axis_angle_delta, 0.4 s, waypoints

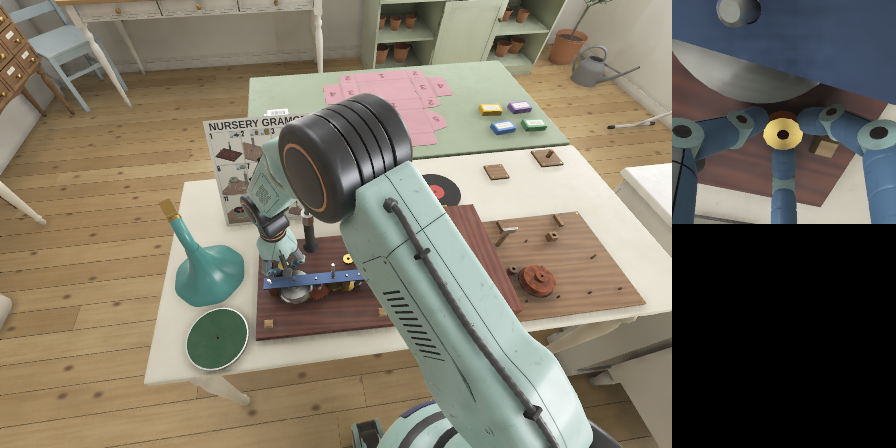R 457 282 27, 0 0 -100, 26 97 0, 25, tips 0 -21 146, 17 10 145, -17 10 145. Base. Head -8 54. Camera 43 200 759, 58 -8 -81, -14 -99 0

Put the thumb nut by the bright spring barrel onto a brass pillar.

position: 0.2 0.5 2.3; rotation: 0.00 0.01 1.00 2.5; gripper: 0.7; thumb: 0.0 1.2 -0.4; index: -1.4 -0.8 -0.7; middle: 1.4 -0.8 -0.6
head: -0.2 0.0
